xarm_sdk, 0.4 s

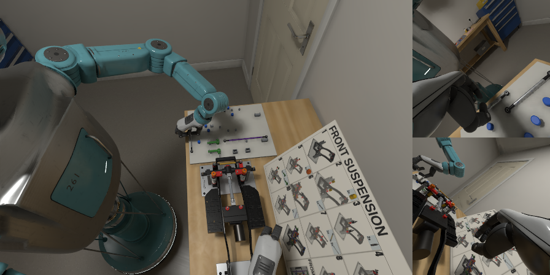R 631 -145 145, 35 45 -82, 29 79 55, 12, tips 15 33 124, 21 60 125, 4 60 125. L 384 240 38, -1 0 -100, 99 11 -1, 4, tips 17 -33 106, 18 -61 108, 6 -43 74. Base. Camera 507 -228 732, -7 55 -83, 100 4 -6
right.set_servo_cartesian([630.9, -144.5, 145.2, 146.4, 8.4, 154.5])
right.set_gripper_position(107)
right.move_thumb(14.8, 32.8, 124.3)
right.move_index(21.5, 59.7, 125.1)
right.move_middle(4.1, 60.1, 125.0)
left.set_servo_cartesian([383.7, 239.6, 37.7, -179.6, 0.0, 96.5])
left.set_gripper_position(37)
left.move_thumb(17.1, -33.0, 106.0)
left.move_index(18.0, -61.0, 107.8)
left.move_middle(5.9, -43.2, 73.6)
base.move(0.0, 0.0, 0.0)

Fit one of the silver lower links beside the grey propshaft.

right.set_servo_cartesian([630.9, -144.5, 145.1, 146.4, 8.4, 154.5])
right.set_gripper_position(105)
right.move_thumb(15.0, 32.9, 123.8)
right.move_index(21.5, 59.9, 125.2)
right.move_middle(4.1, 60.3, 125.1)
left.set_servo_cartesian([383.3, 239.7, 33.5, -179.6, 0.0, 96.6])
left.set_gripper_position(39)
left.move_thumb(17.1, -33.1, 106.0)
left.move_index(17.8, -60.9, 107.7)
left.move_middle(6.3, -43.5, 73.4)
base.move(0.2, 0.1, 0.0)
